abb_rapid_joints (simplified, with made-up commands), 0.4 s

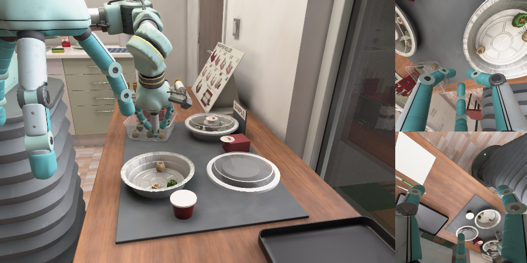R joints 123 78 -85 134 -115 145 94, 270 -361 314, 0 0 -100, 0 100 0, 142, tips 0 -82 147, 71 41 147, -71 41 147. L joints 95 6 -100 104 -133 125 -44, 422 30 130, 7 36 -93, -12 -93 -36, 25, tips 0 20 147, 18 -10 147, -18 -11 147. Torso joints 403. Base. Camera 331 -656 425, 27 87 -41, 96 -29 2
T_ROB_R: MoveAbsJ [123.2,78.4,-84.8,133.8,-115.3,145.1,94.2], v10, fine, tool0;
T_ROB_R: g_MoveTo 142.1;
T_ROB_R: Set_thumb [0.0,-81.8,146.7];
T_ROB_R: Set_index [70.7,40.8,146.7];
T_ROB_R: Set_middle [-70.7,40.8,146.7];
T_ROB_L: MoveAbsJ [94.7,5.9,-100.4,103.5,-133.1,124.9,-44.2], v10, fine, tool0;
T_ROB_L: g_MoveTo 25.2;
T_ROB_L: Set_thumb [0.0,20.2,146.7];
T_ROB_L: Set_index [18.0,-10.1,147.1];
T_ROB_L: Set_middle [-18.2,-10.5,146.6];
Set_torso [403.3];
Set_base [0.0,0.0,0.0];

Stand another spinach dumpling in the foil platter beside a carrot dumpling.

T_ROB_R: MoveAbsJ [123.1,78.9,-85.0,133.9,-115.6,145.0,93.8], v10, fine, tool0;
T_ROB_L: MoveAbsJ [81.6,37.4,-80.7,111.3,-124.7,115.0,-40.8], v400, fine, tool0;
T_ROB_L: g_MoveTo 25.4;
T_ROB_L: Set_thumb [0.0,20.3,146.8];
T_ROB_L: Set_index [18.2,-9.9,146.5];
T_ROB_L: Set_middle [-18.2,-10.7,146.5];
Set_torso [404.7];
Set_base [-0.1,0.0,0.0];
